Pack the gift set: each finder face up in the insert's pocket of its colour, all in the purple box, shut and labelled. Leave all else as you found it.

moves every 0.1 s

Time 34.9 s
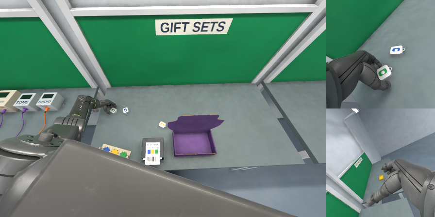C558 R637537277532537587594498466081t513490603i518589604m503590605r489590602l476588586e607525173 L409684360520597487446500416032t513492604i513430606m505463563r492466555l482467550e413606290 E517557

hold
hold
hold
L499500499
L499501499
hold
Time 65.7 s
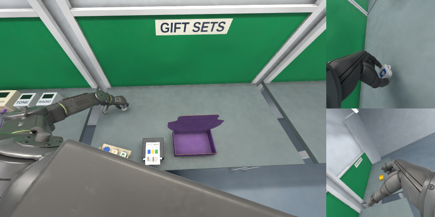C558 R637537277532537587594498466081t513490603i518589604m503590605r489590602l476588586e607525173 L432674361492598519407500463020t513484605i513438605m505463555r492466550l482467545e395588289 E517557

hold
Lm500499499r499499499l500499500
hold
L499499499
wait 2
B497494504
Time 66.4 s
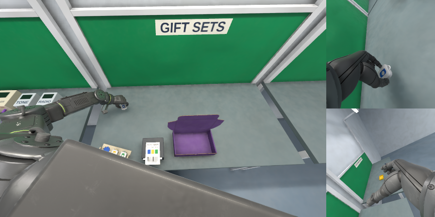C558 R637537277532537587594498466081t513490603i518589604m503590605r489590602l476588586e607525173 L432673361492598519407500463021t513484605i513438605m505462554r491465549l482466544e395587289 E517557

B491485512
B484473522
B479463530
B474454536
B471447541
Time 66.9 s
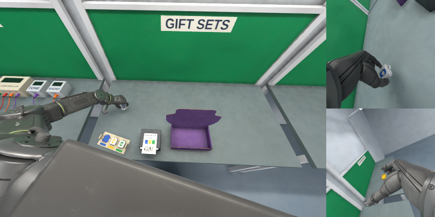C558 R637537276533537587594498466081t513490603i518589604m503590605r489590602l476588586e608525171 L433673360492598519407500463021t513484605i513438605m505462554r491465549l482466544e395587288 E517557

B469443544
B468441546
B468442545
B470445543
B473450539
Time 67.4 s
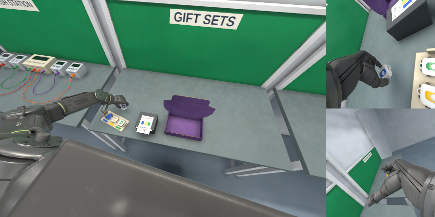C558 R636537277532537587594498466081t513490603i518589604m503590605r489590602l476588586e605525175 L432672362492598519407500463021t513484605i513438605m505462554r491465549l482466544e393587293 E517557

B476457534
B481467527
B487478518
B493489509
hold
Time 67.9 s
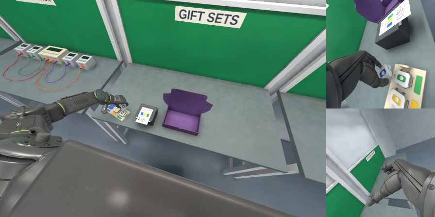C557 R636537277532537587594499466081t513490603i518589604m503590605r489590602l476588586e606525174 L431672362492598519407500463021t513484605i513438605m505462554r491465549l482466544e394587290 E517557

hold
hold
hold
hold
hold
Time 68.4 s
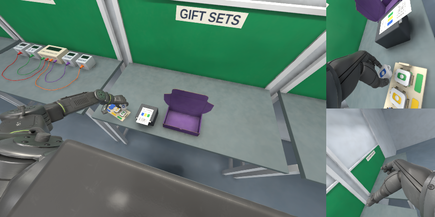C558 R637537277532537587594498466081t513490603i518589604m503590605r489590602l476588586e607525173 L432673361492598519407500463021t513484605i513438605m505462554r491465549l482466544e395587289 E517557

hold
hold
hold
hold
hold
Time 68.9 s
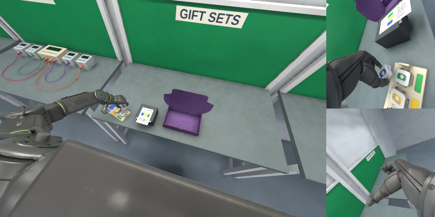C558 R637537277532537587594498466081t513490603i518589604m503590605r489590602l476588586e608525173 L432673361492598519407500463021t513484605i513438605m505462554r491465549l482466544e395587289 E517557

hold
L497498500500493499500
L494496501501485499500
L491495502501477498500
L490495502502474498500
